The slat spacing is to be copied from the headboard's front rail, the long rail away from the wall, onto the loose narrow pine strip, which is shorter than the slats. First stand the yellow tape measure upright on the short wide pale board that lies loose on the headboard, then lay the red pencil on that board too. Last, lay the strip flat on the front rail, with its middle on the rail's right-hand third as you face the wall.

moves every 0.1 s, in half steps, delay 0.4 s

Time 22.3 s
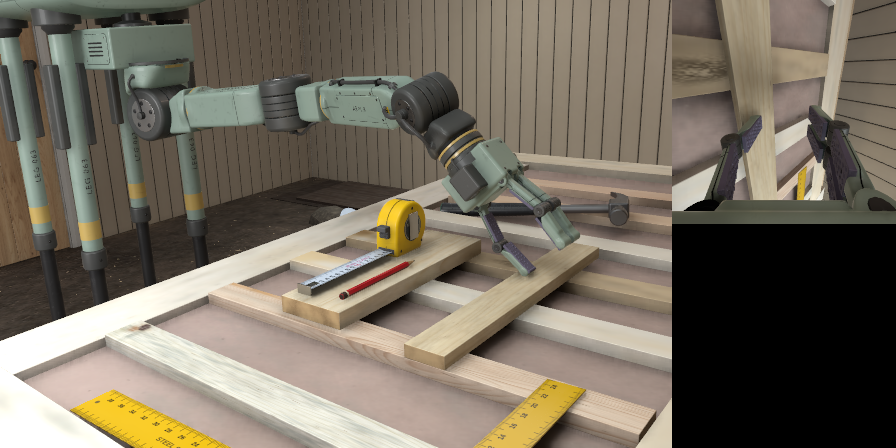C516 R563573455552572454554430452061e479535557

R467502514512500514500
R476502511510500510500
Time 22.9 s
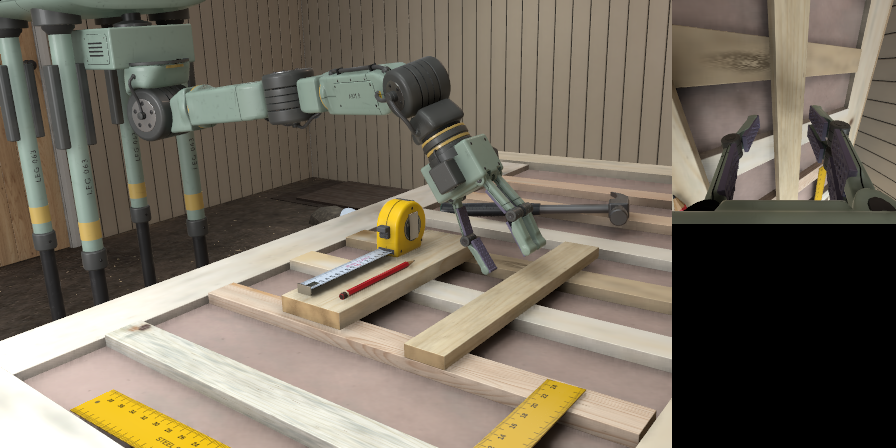C516 R553575460541584464563445445062e480532559

R513490495495500496500
R529480491490500490500
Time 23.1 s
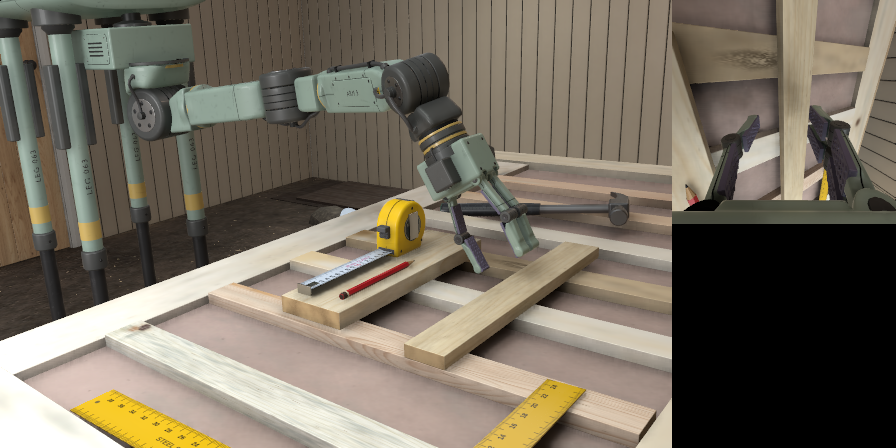C516 R552575461539586466564448443062e479532558

R542476486487498484500
R550478483483498482500
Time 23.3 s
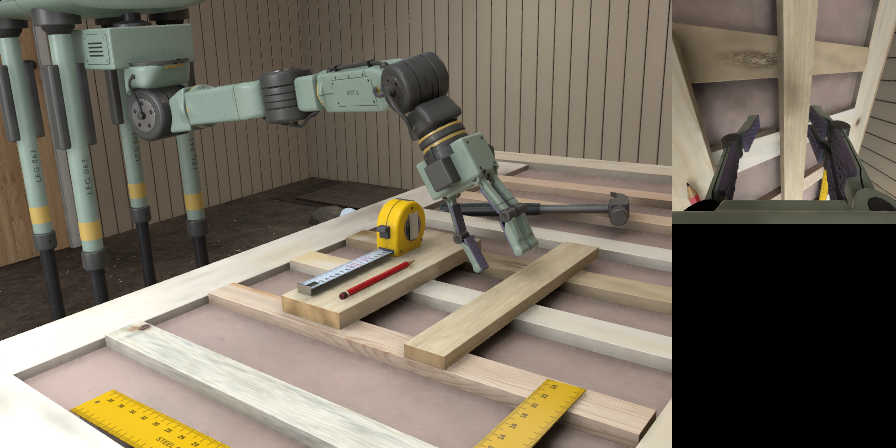C516 R552575461539586466564448443062e479532558

R544486485486500483500
R535494490488500486500
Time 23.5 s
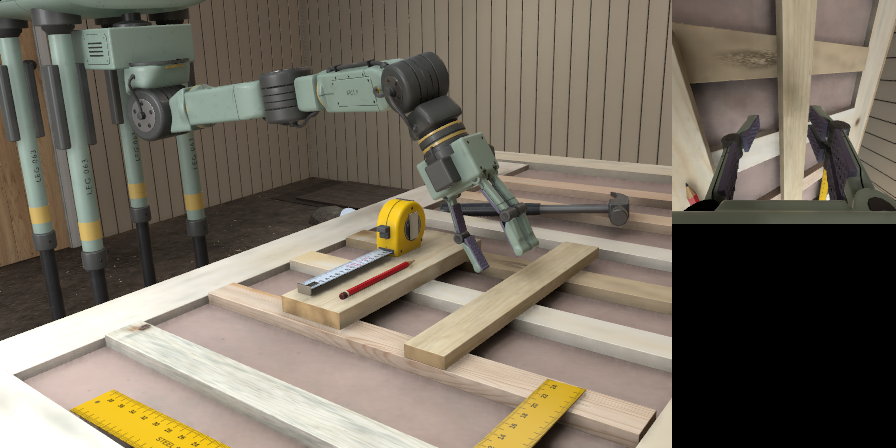C516 R552574461540585465563447444062e479532558

R522498490492500490500
R515502494494498494500
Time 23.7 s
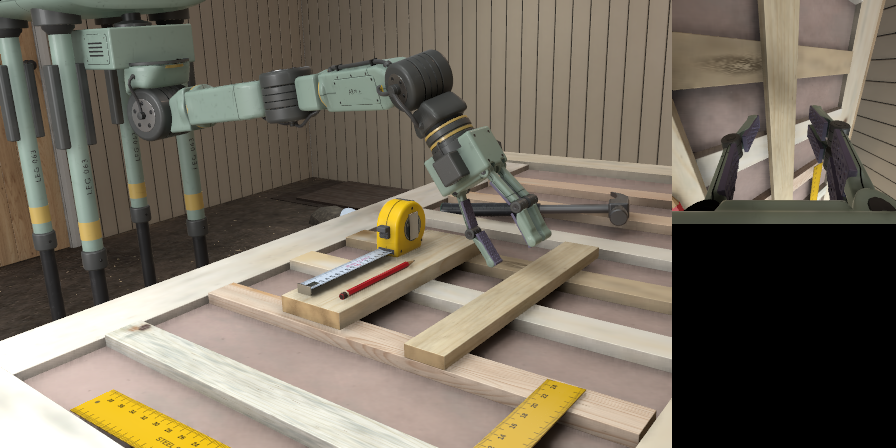C516 R557571459544581461561441447062e479532557

hold
hold
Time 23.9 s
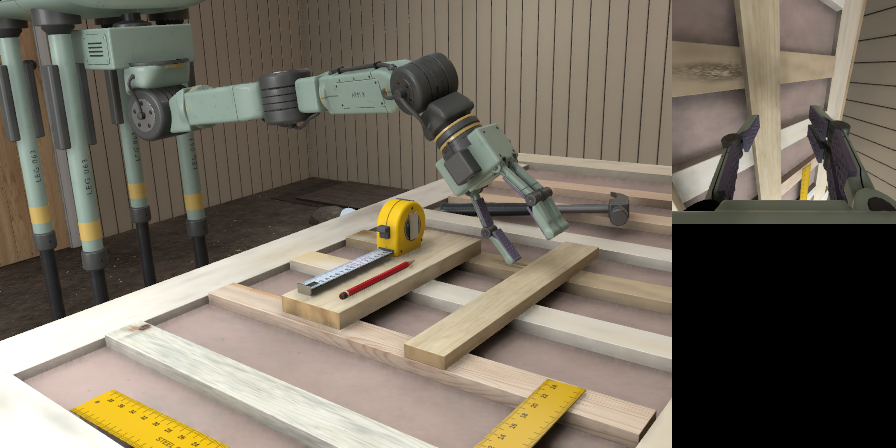C516 R561570458549576457557435450062e479532557

R500500500
hold
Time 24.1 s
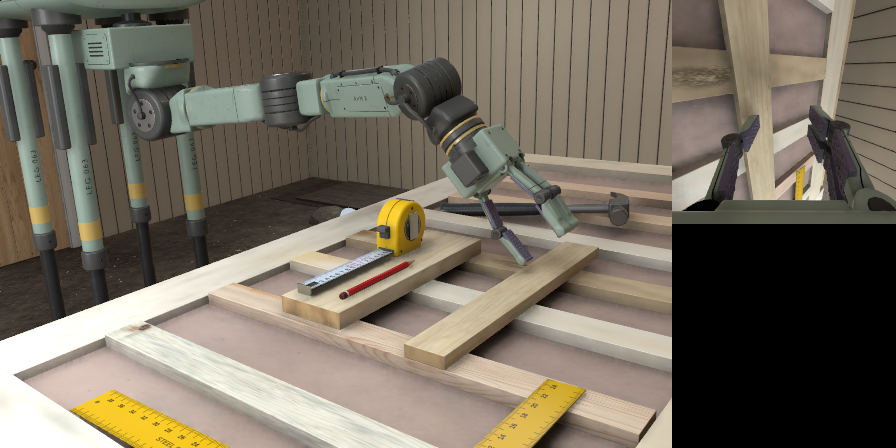C516 R564570457552573455555432452062e479533557

hold
R495510491500502500500
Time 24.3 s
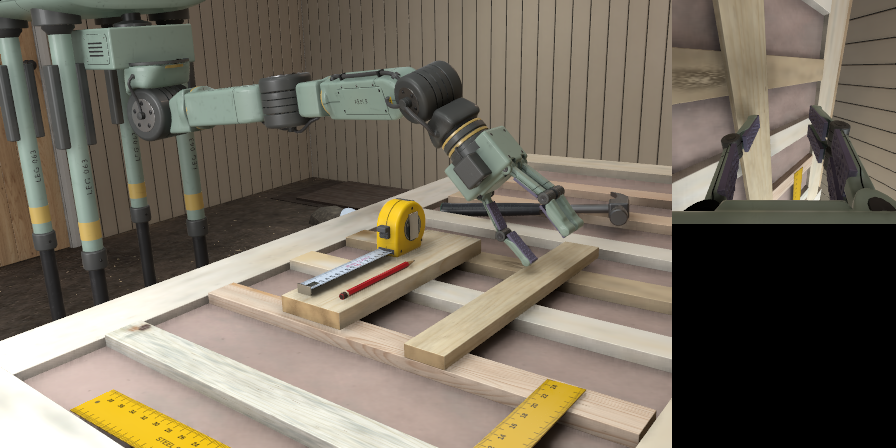C516 R565570456553572454554430453062e479534557

R490518485499504498500e500502496
R490520487
R496514497500500500500
R494510506502500503500
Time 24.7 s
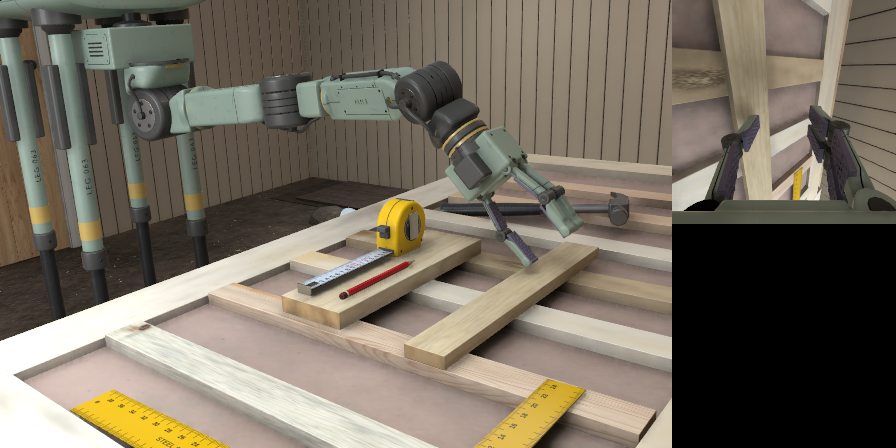C516 R565570456553572454554430453062e479534557

R485510510507500508500
R475506516511500512500
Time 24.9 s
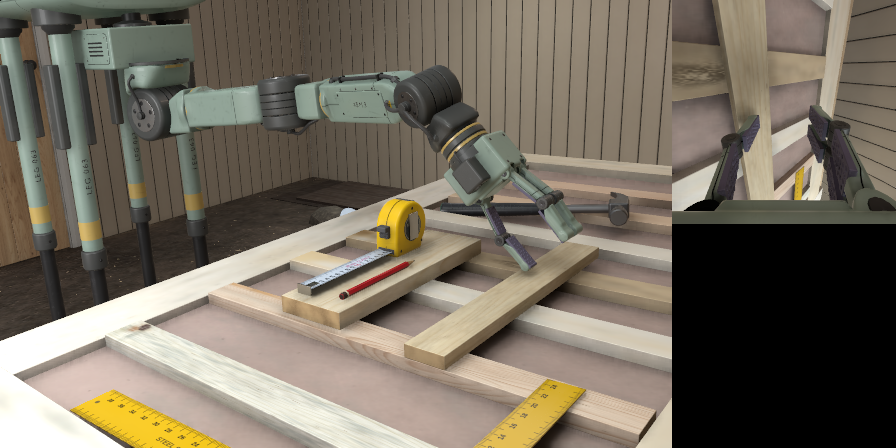C516 R564572455552571454554430453062e479534556

R466504521513500516500
R460504522514500517500
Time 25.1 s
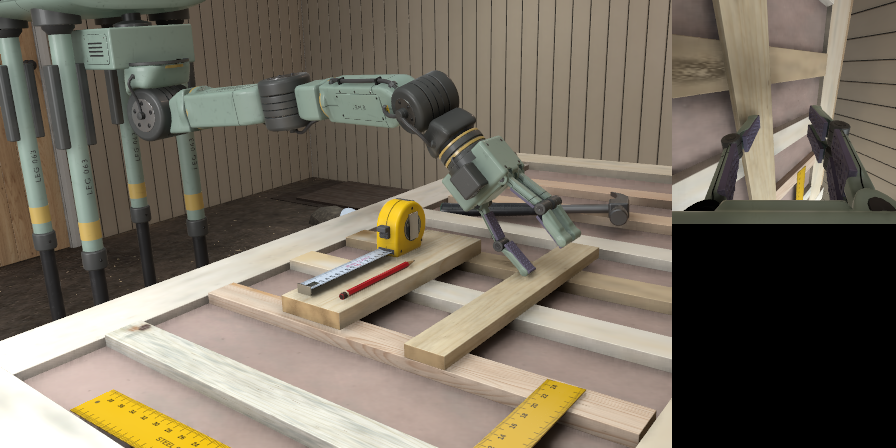C516 R563573455553571453553430453062e479534557

R460504522514500517500
R467502514512500514500
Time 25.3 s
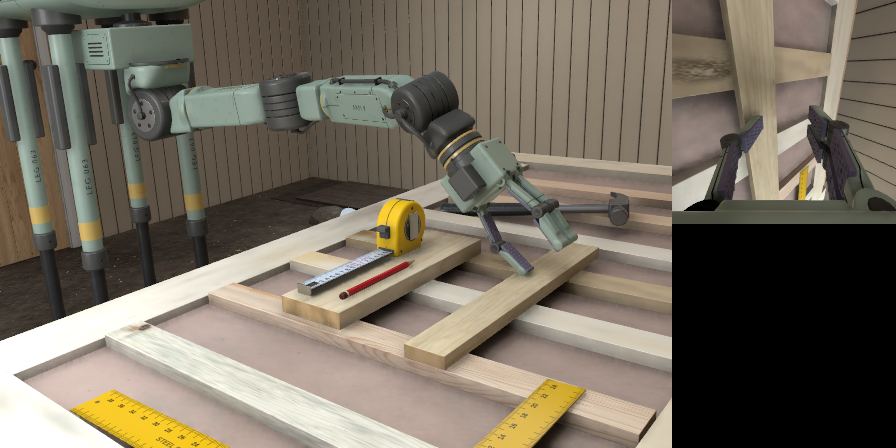C516 R562574455551573455555432452061e479534557

R478502510510500510500
R487502505
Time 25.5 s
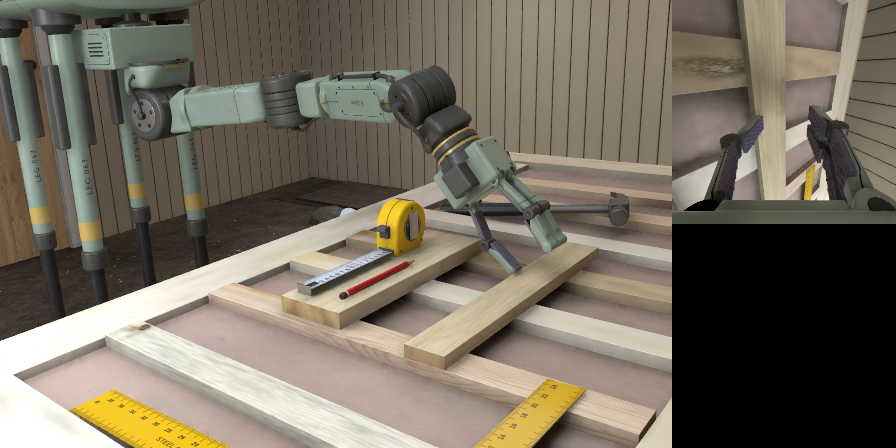C516 R560574457548576457557435449061e480533558

hold
hold
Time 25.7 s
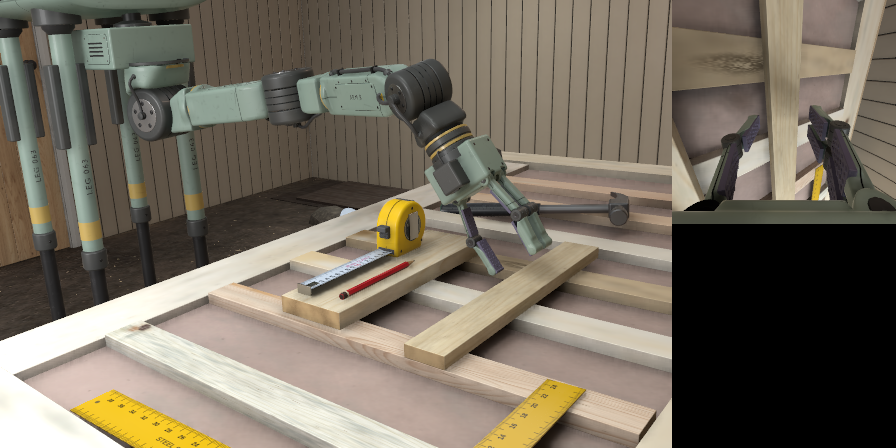C516 R555575460542582462562443446062e480532559

hold
R512490493495500496500
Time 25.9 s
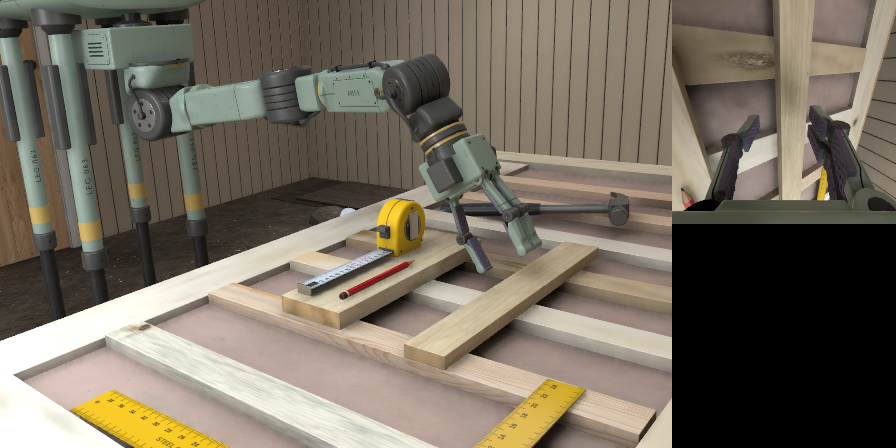C516 R552575461539585465564448444062e479531558

R525480488490500490500
R541474484487498484500
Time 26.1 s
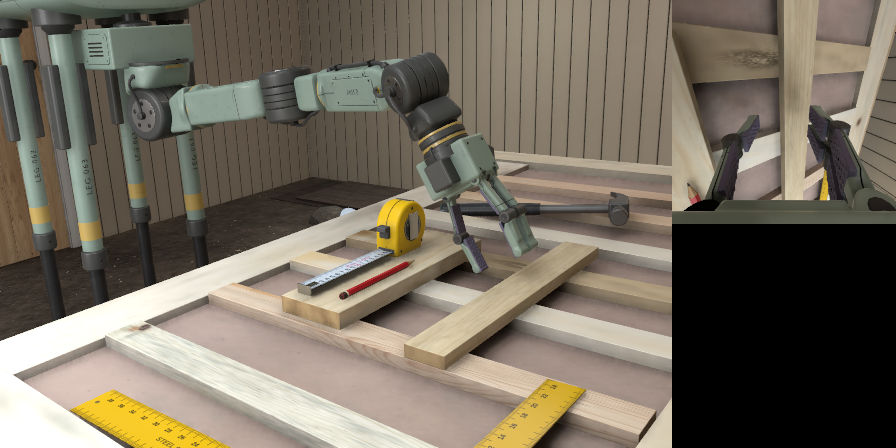C516 R551575461539586466564449443062e479531558

R549476482485498481500
R542486481486498483500
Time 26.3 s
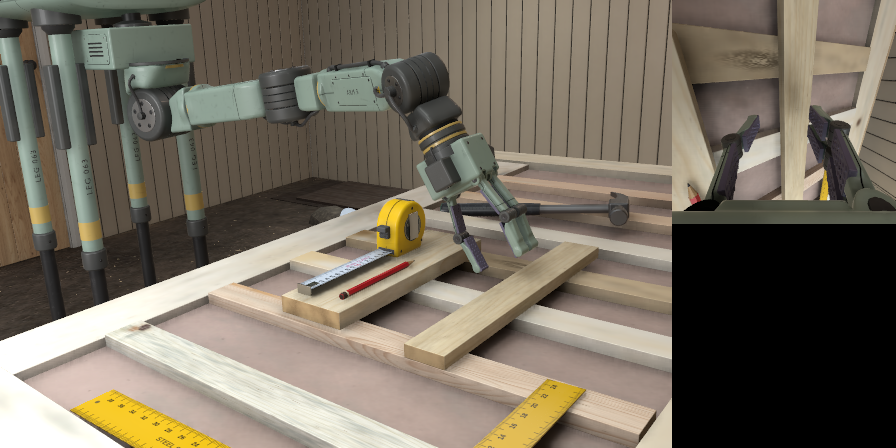C516 R551575461539586466564449443062e479531558

R532494487488500486500
R520498491491500491500
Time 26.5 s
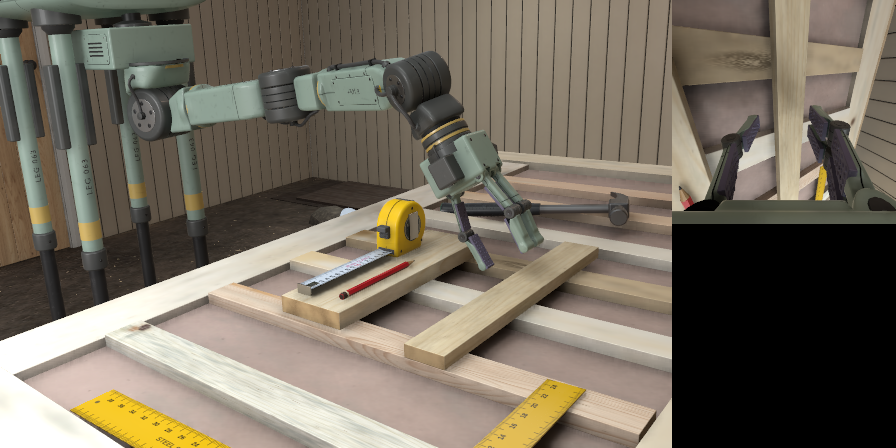C516 R554573460541583463562445445062e479531558

R515500494
R507502496498500497500
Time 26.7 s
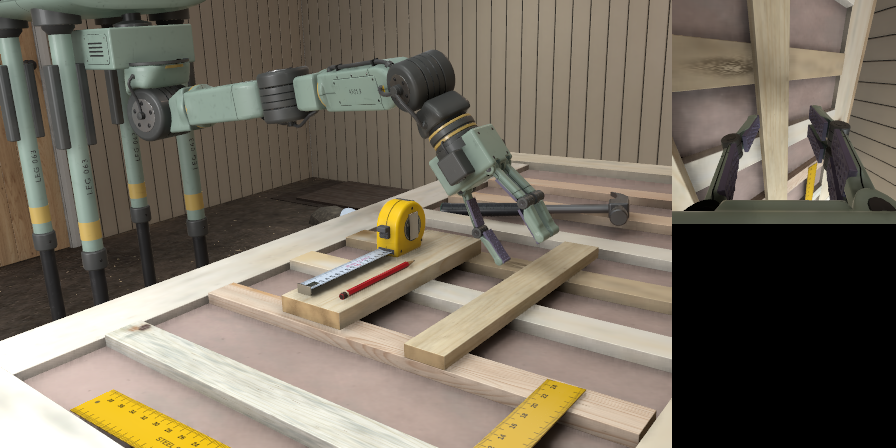C516 R559570458547579460559438448062e478532556

hold
hold
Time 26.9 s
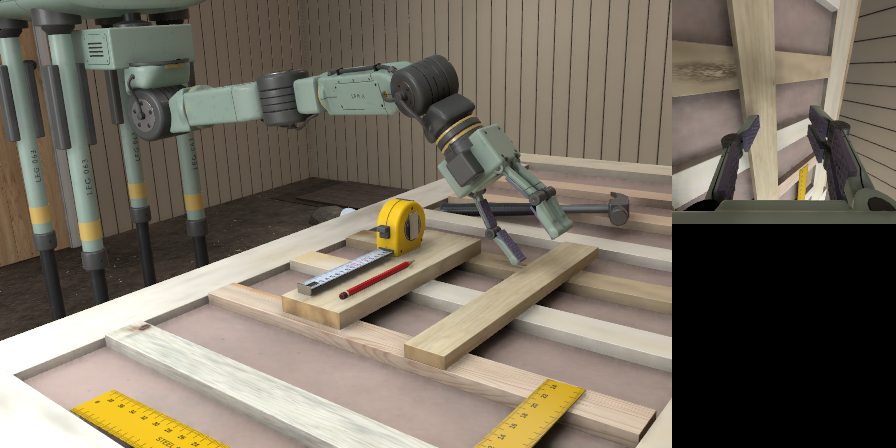C516 R562570457550575457557434451062e479533556

hold
R498508501501498502500
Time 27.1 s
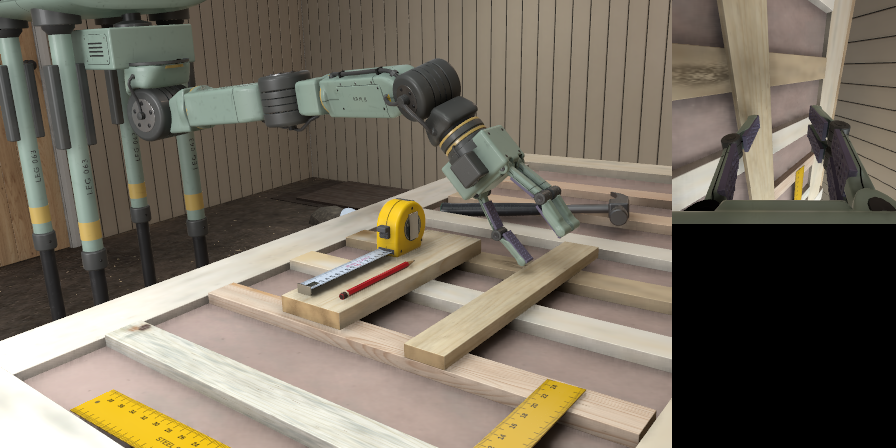C516 R564570456552573455555431453062e478533556

R498518501
R498522501
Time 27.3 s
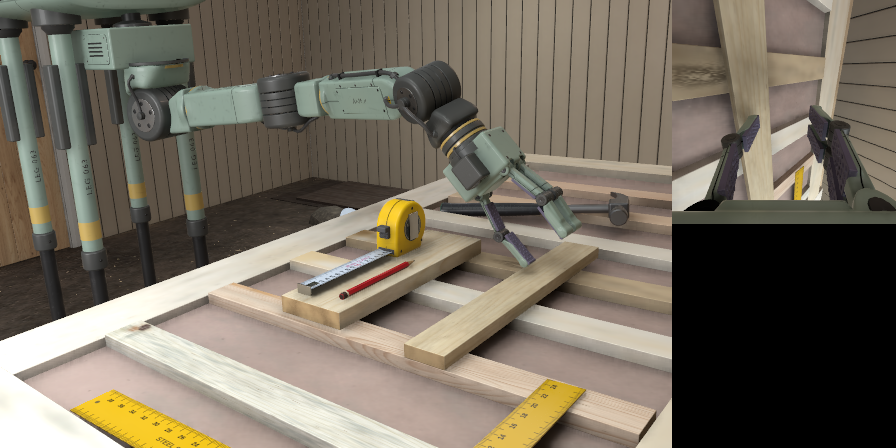C516 R564570456552572455554431453062e479533557

R501516502
R494510506502500503500
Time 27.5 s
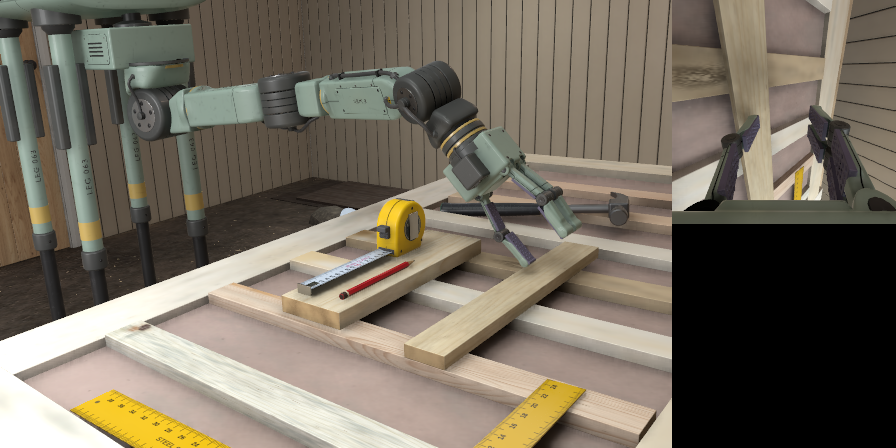C516 R564570456553572455554431453062e479533557

R488508511506500506500
R477506517510500510500
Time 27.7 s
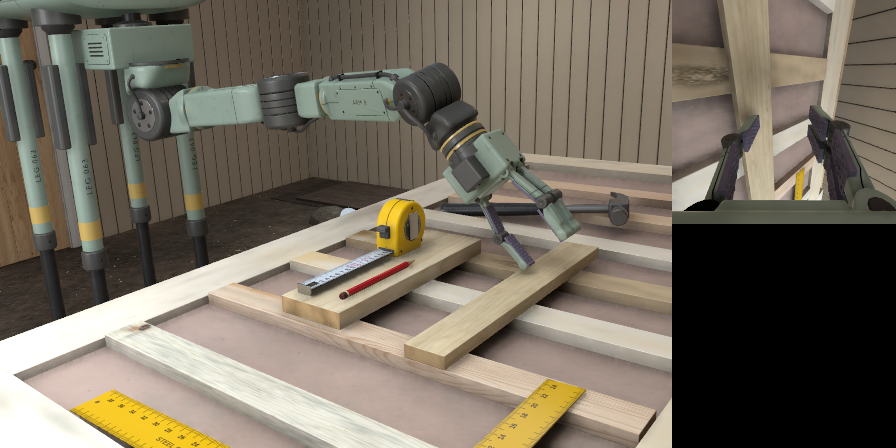C516 R564571456552573455555431453062e479534556

R468504520512500514500e505482509
R461504520514500517500
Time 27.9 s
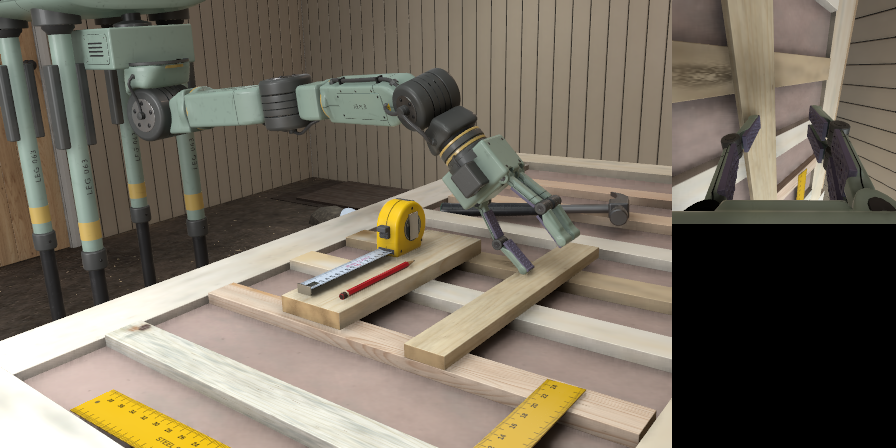C516 R564573456552573455555431453062e479535557

R461506520514500517500
R468504513510500515500
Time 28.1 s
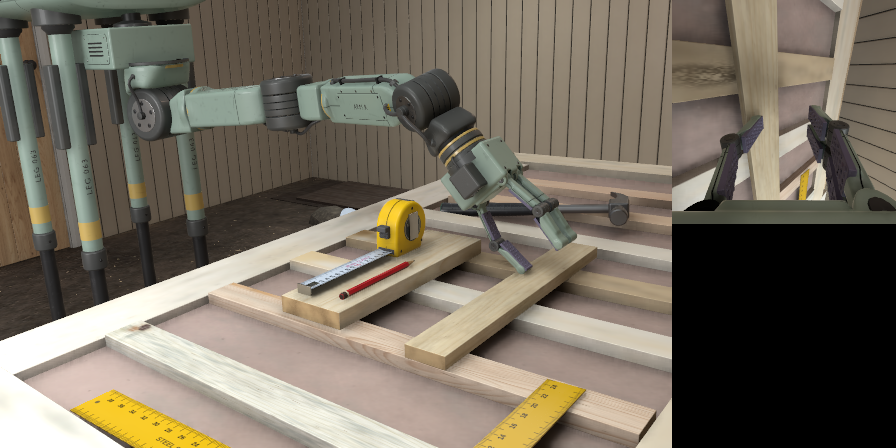C516 R563574457551574457557433452061e480535558

R478504510508500510500
hold
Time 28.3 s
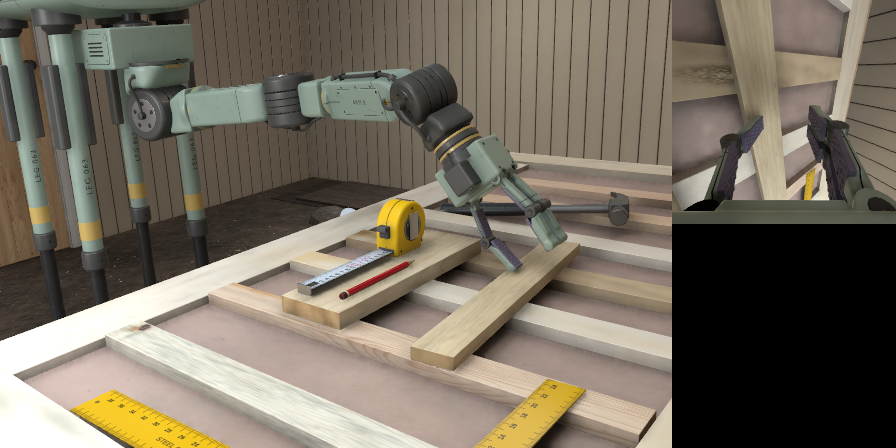C516 R560574459549577459559436450061e480533559

R494502501
R500502500501500502500
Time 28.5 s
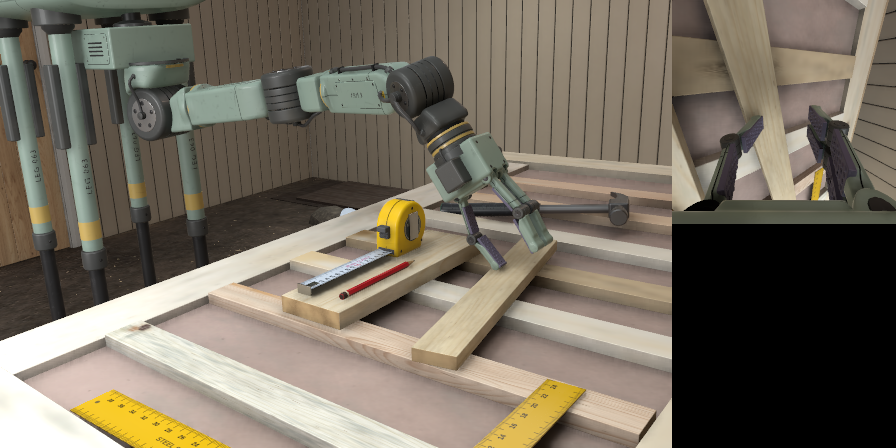C516 R555574461543583464563444446061e480531559

hold
hold
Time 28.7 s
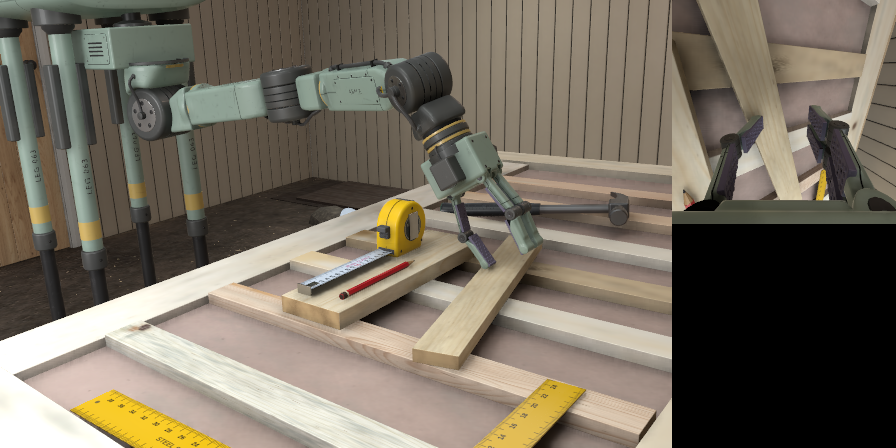C516 R553575462540585466565448445061e480531559

R500494500501494502500
R497486504502488503500
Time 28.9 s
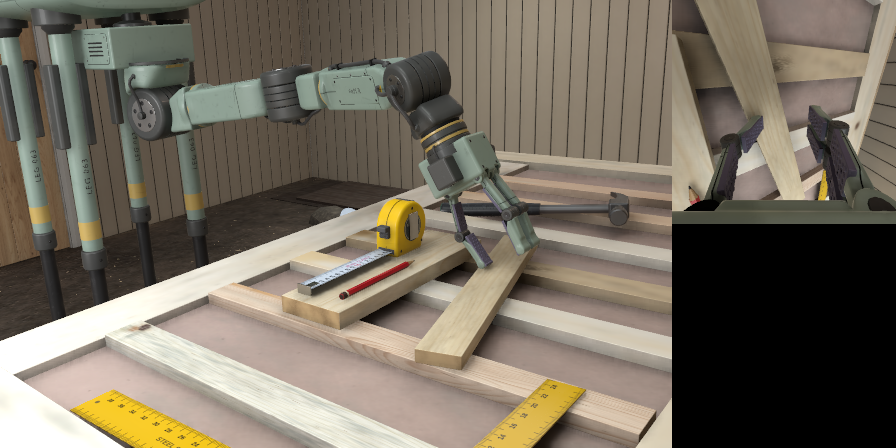C516 R553575462539586467565449444061e480531559

R492484511503482505500
R488490523506478506500
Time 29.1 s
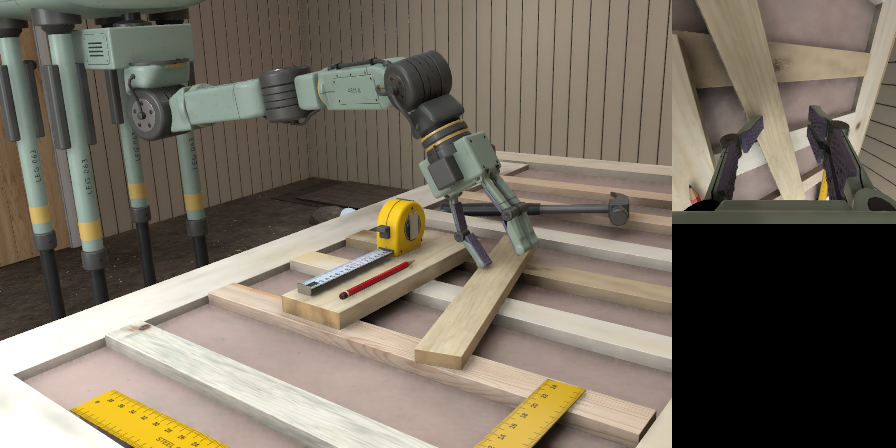C516 R552575462538586467566449444061e479531558

R485498531507474508500
R486504533507476508500
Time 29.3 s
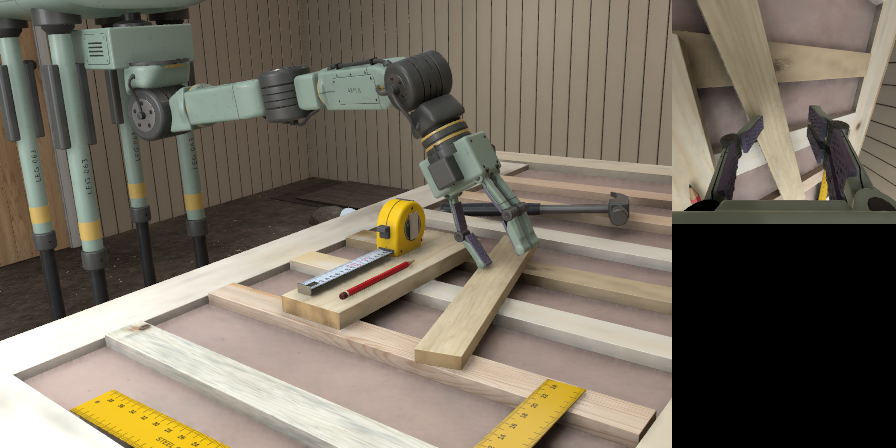C516 R552575463538587468567450445061e479531557

R493514524504482507500
R501524513502490503500
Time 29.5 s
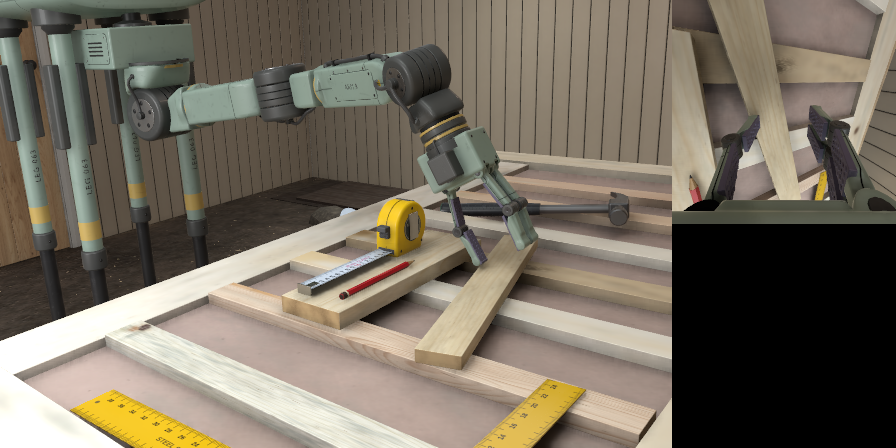C516 R552573463539587471571452449062e477530555

R508534502501496502500
R513536495
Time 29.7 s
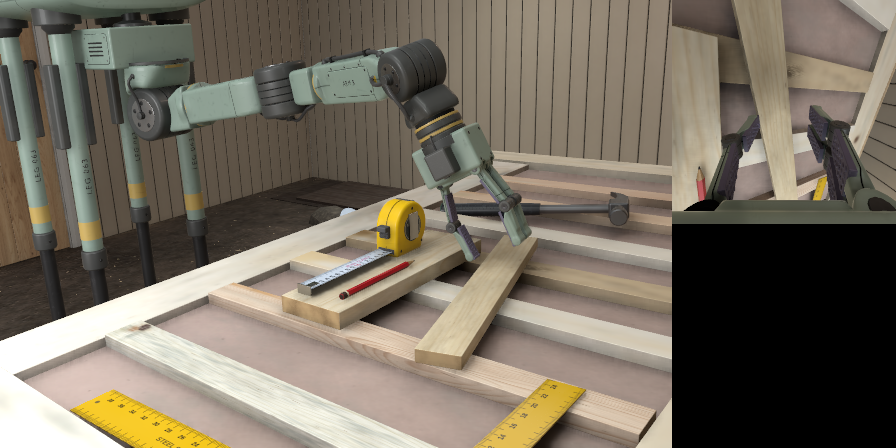C516 R550572466539589476576454454062e478529557

R514534492
R512530493500500500474
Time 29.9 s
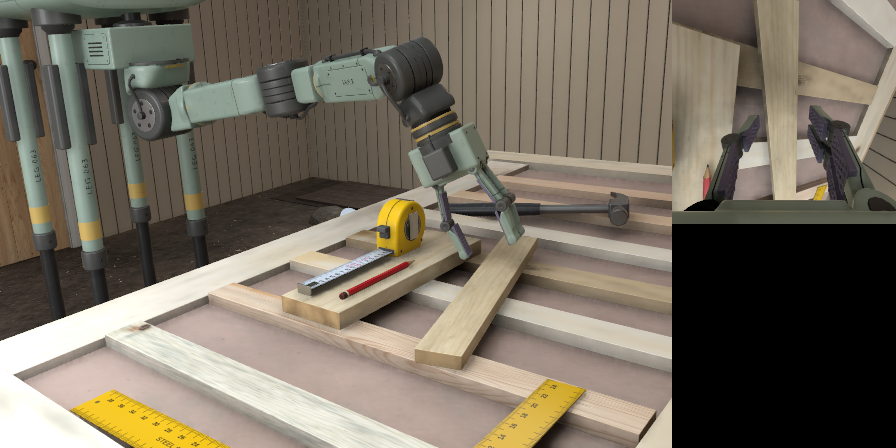C516 R549573469538590480580457459062e479528558

R509518495
R503508498
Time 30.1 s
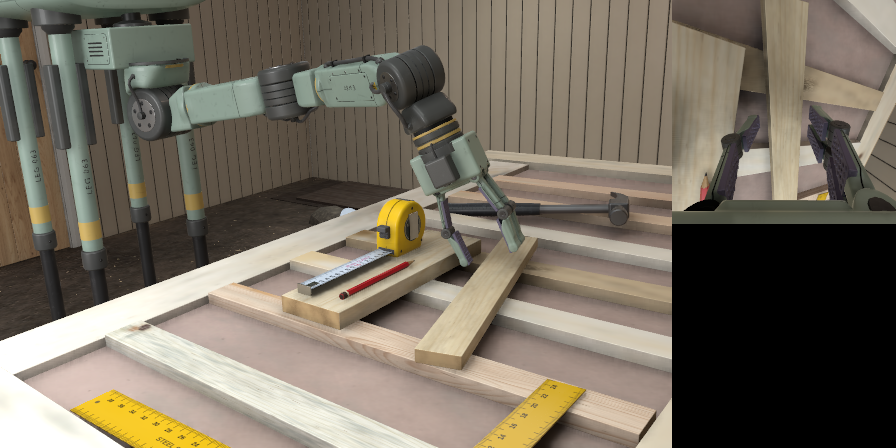C516 R550577470538591481581458460062e479530557

hold
R500504500
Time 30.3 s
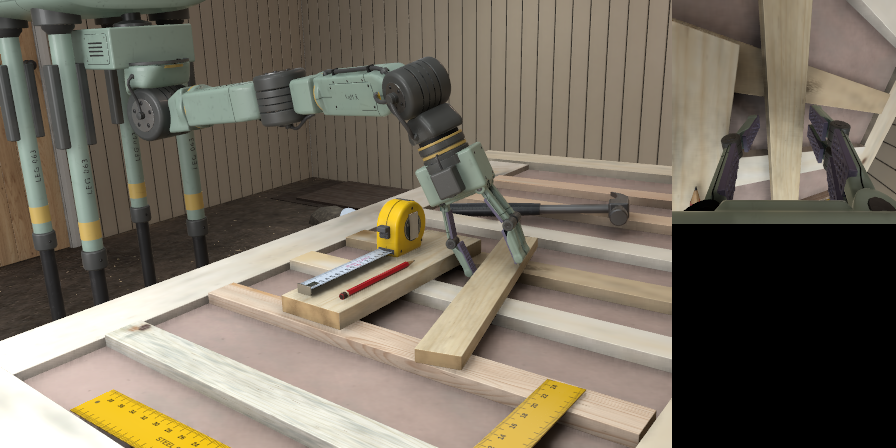C516 R551581469538591481582458460062e477533554

hold
hold
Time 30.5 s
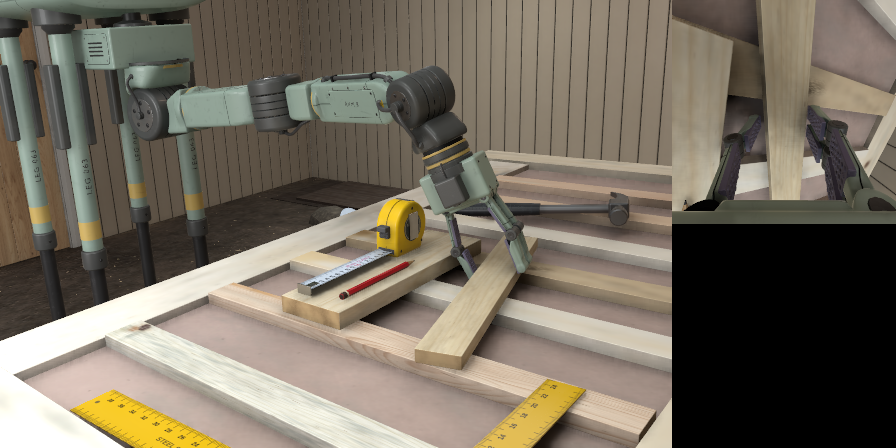C516 R552583468538591481582458460056e474534551

R498484501500506500500
R492460502500512500500
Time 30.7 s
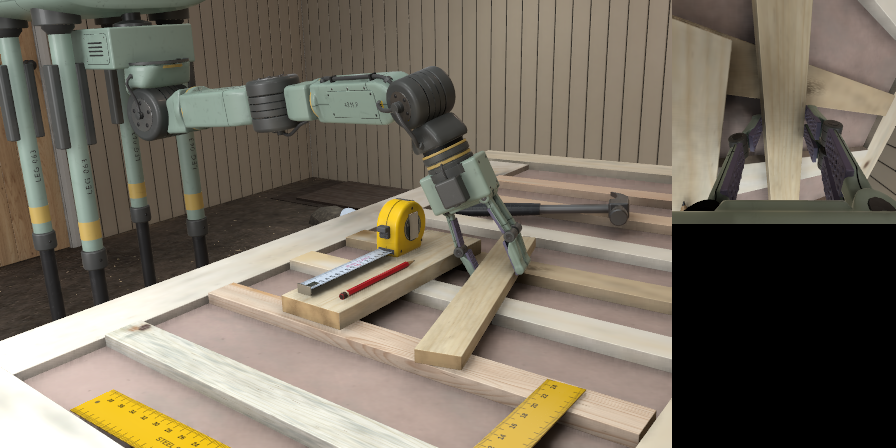C516 R553583468538591481582458460052e474534551

R482430508500514500500e532458549
R469410515498510501500e535442558
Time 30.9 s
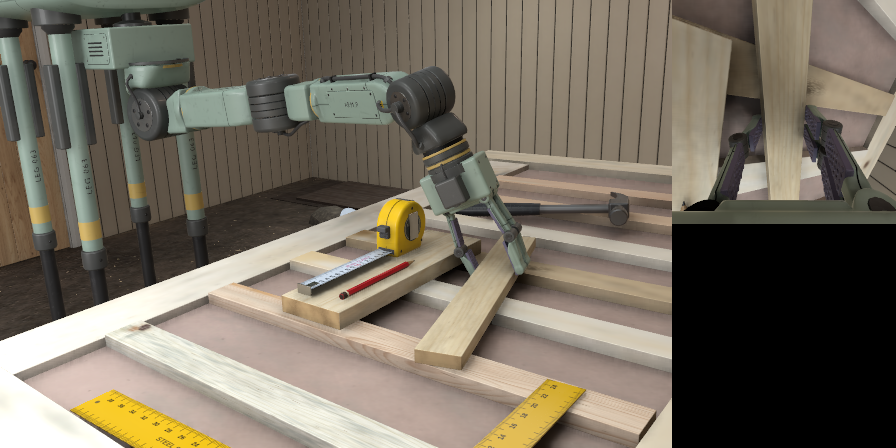C516 R553583468538591481582458460051e474534551

R457402522498506501500
R447402525
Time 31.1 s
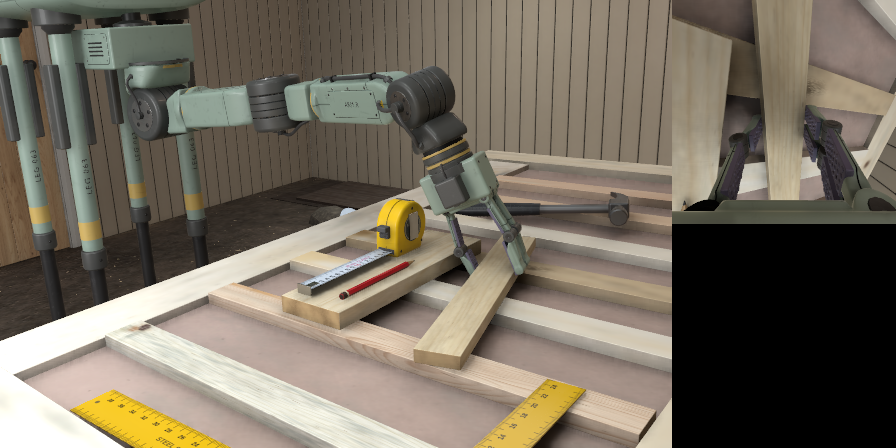C516 R552583468538591481581458460051e475534552

R433412523501500502500
R418424521503502505500
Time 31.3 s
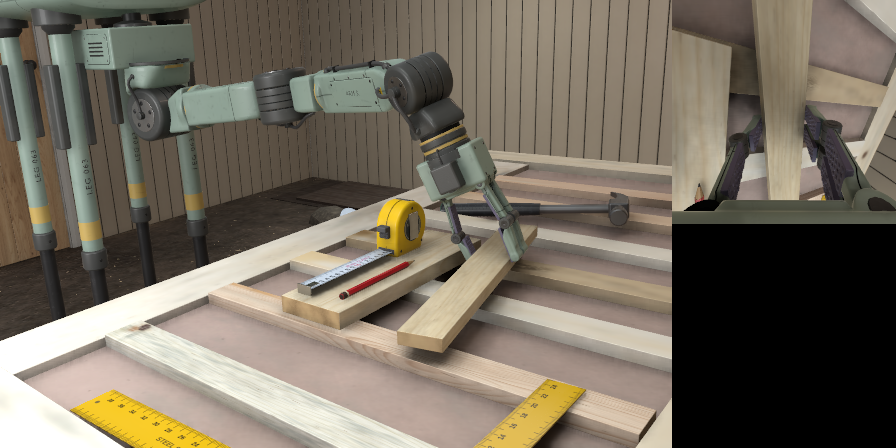C516 R551576469537591479579458455051e478530556

R402450518504504507500e507456537
R392474516506504510500e504464532
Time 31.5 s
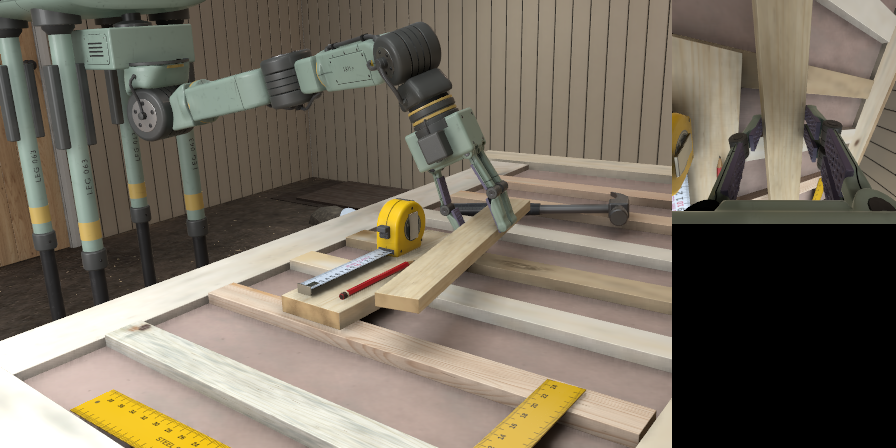C516 R547566471537590478577457453051e482523563

R383490512507506512500e502474524
R383498508507506512500e500484516
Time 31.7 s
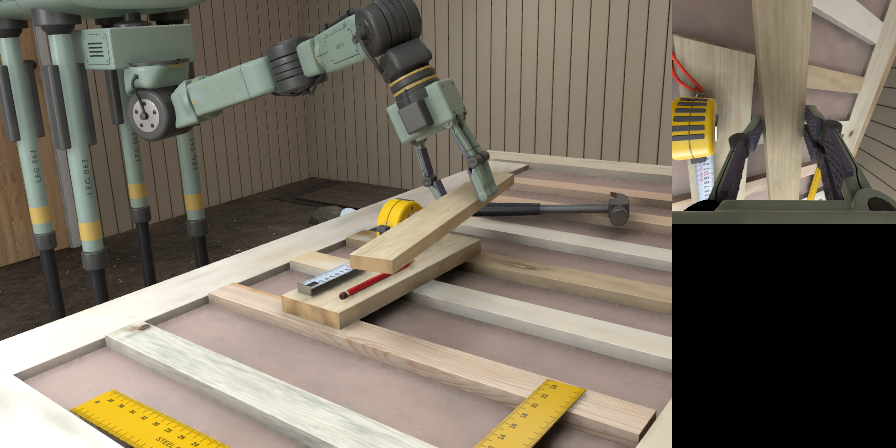C516 R542559473537590478577457453051e484518569

R384504509506506510500e504500507
R381504509506506510500e505512502
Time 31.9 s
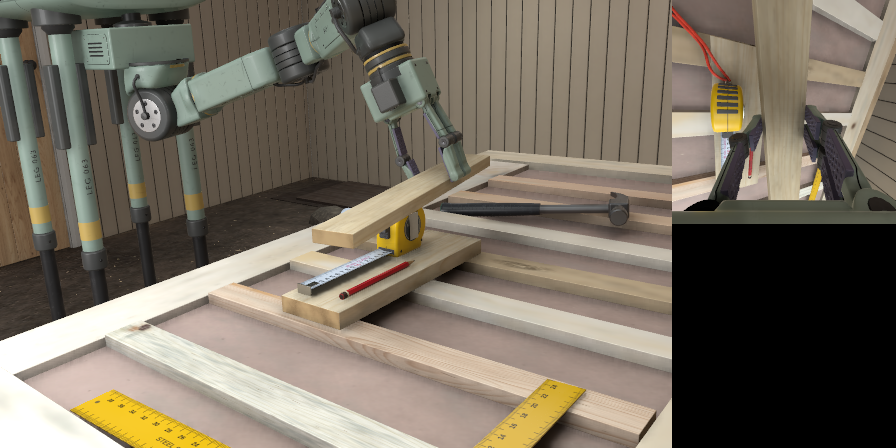C516 R531551475535591479577459452051e484513573

R383504508506506510500
R383506508506504510500
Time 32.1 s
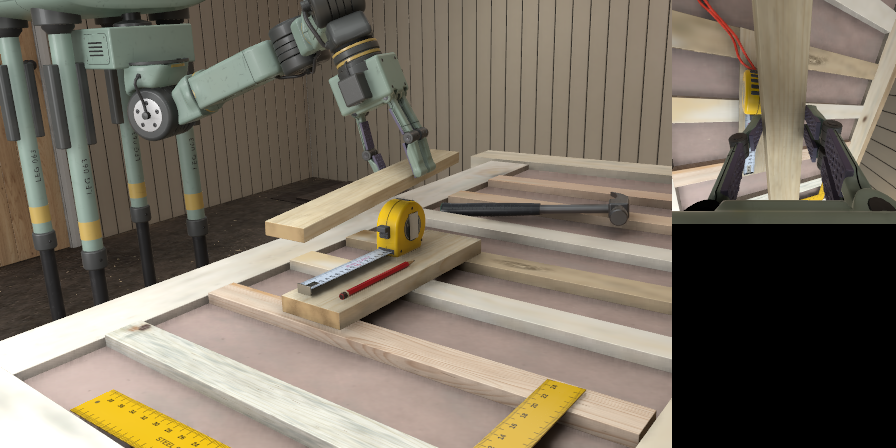C516 R519550477531593480578463449051e485510576

R383514508506504510500
R383522508506506510500e493502483
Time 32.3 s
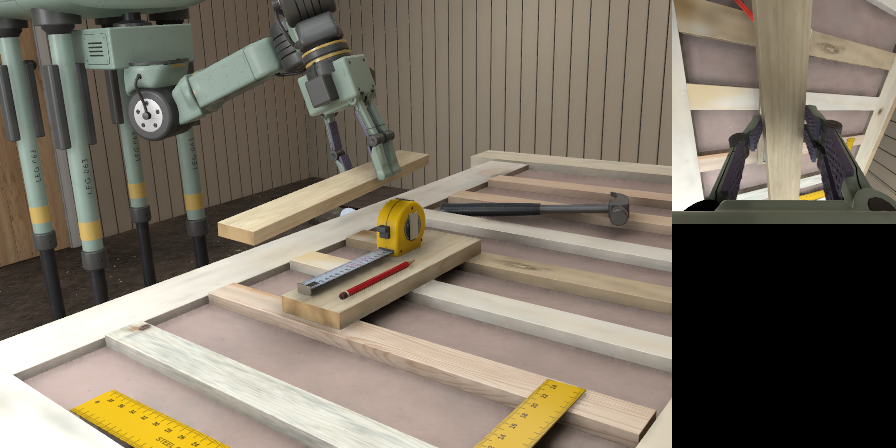C516 R508550478528594482578466447051e485510578

R390534508509506511500e492504482
R393544509509506511500e495514478
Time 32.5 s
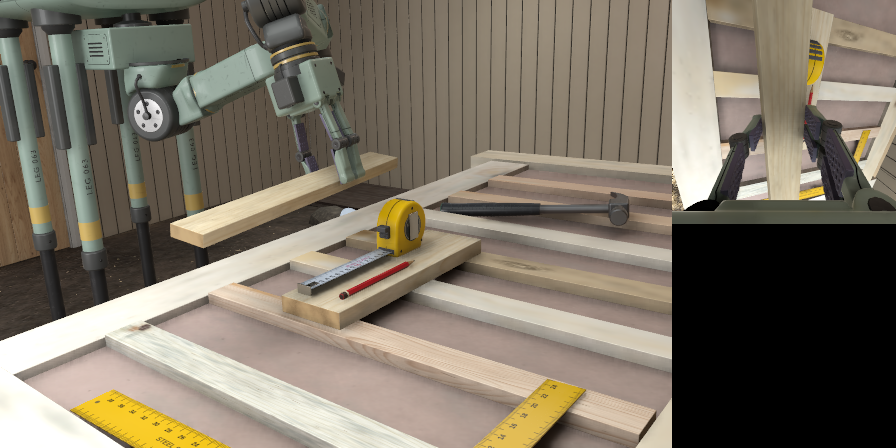C516 R496551479525595483577470444051e485511577

R404562508507508512500e499526478
R416576505507508512500
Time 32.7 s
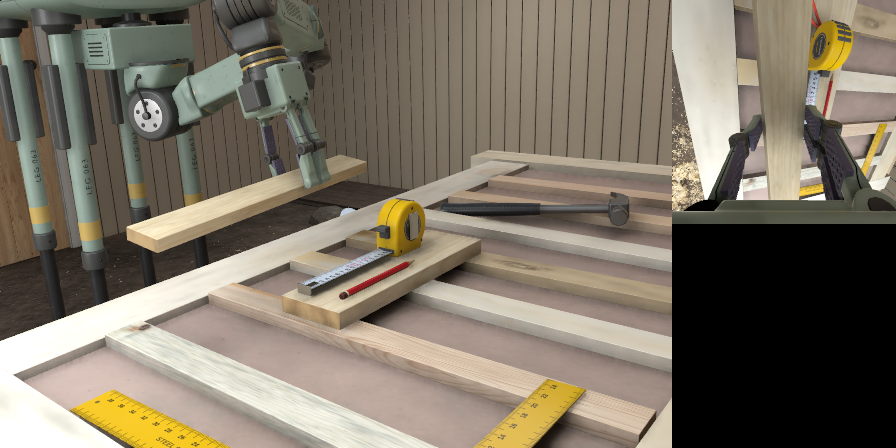C516 R484552480522596485578473443051e485511576

R434582505506506510500
R449580503505504509500
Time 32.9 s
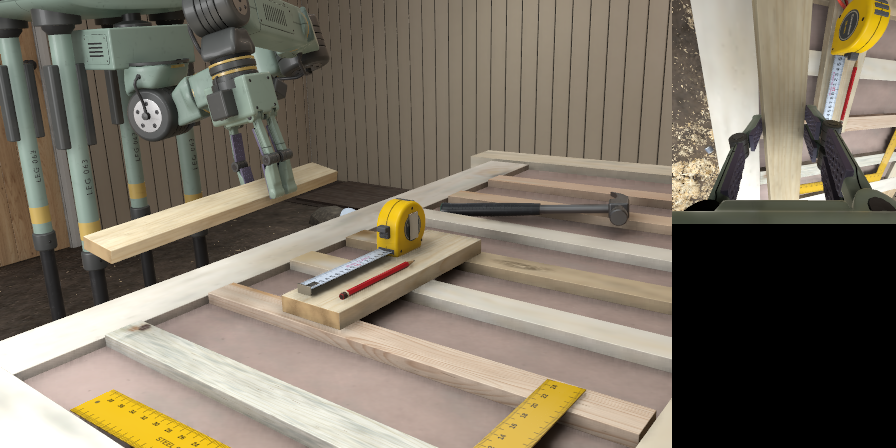C516 R472555481519597487577477440051e484511574

R471566502
R488550502e504524495
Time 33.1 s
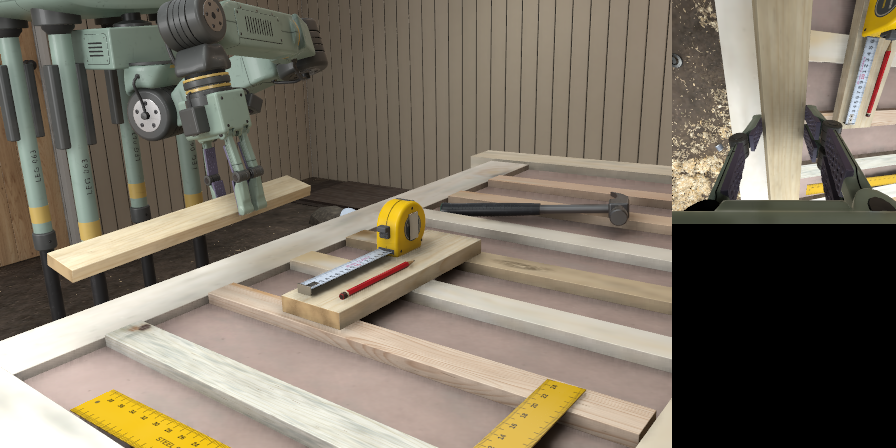C516 R462561481515598489576482438051e484514572

R496532500e504510503
R500516500
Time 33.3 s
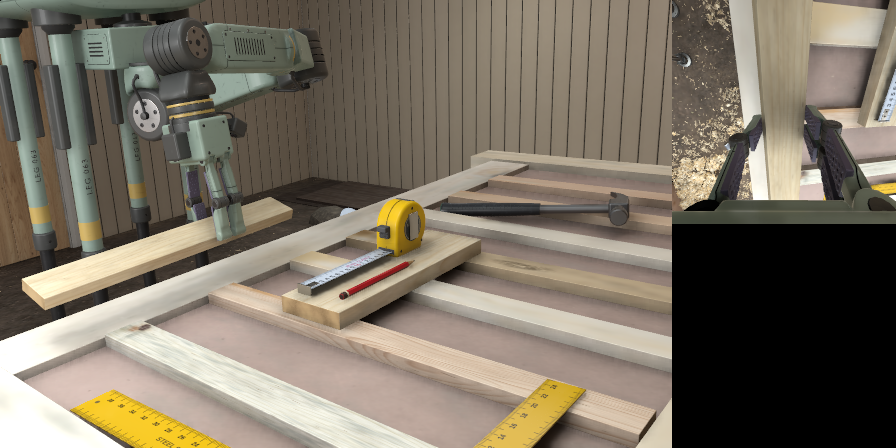C516 R455570482511599491575486436051e484518570

hold
R503502501
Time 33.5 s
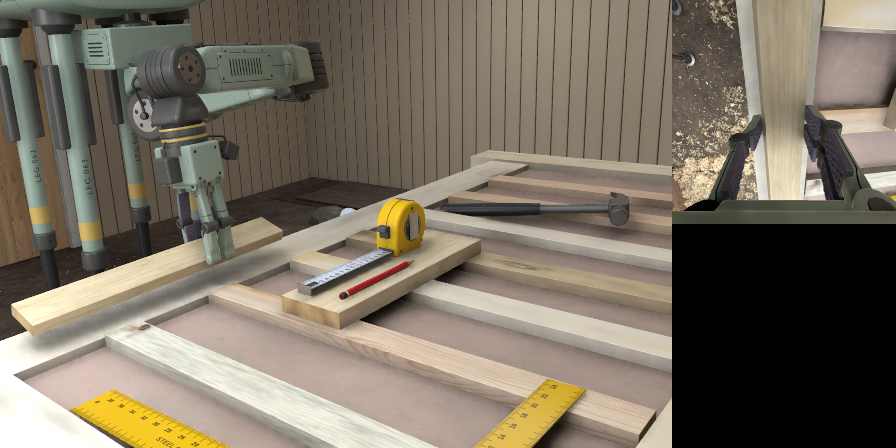C516 R452577482509599493575488435051e484522568

hold
hold
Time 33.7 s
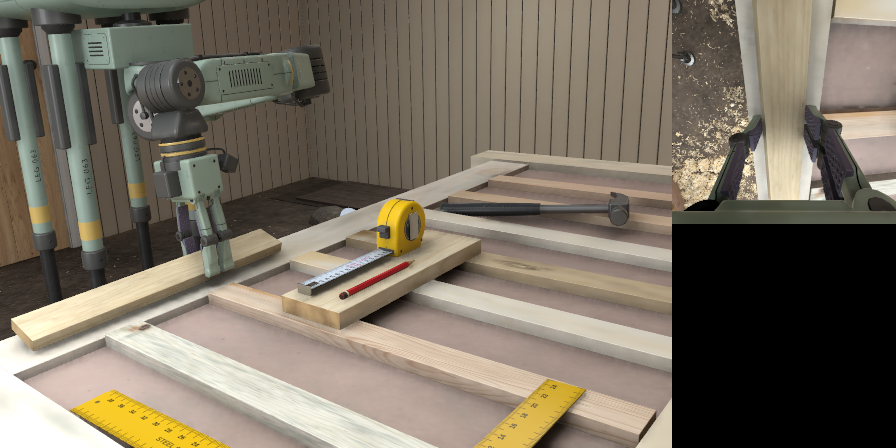C516 R451581482509599493575488435051e485524568

R500502500502500499512
hold
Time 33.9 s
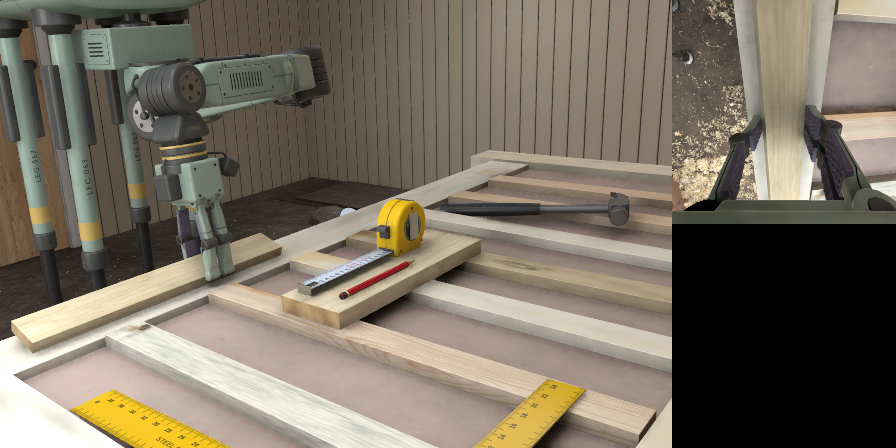C516 R451582482509599492575488435051e485524568

R500500500500500500500
hold
R500500500
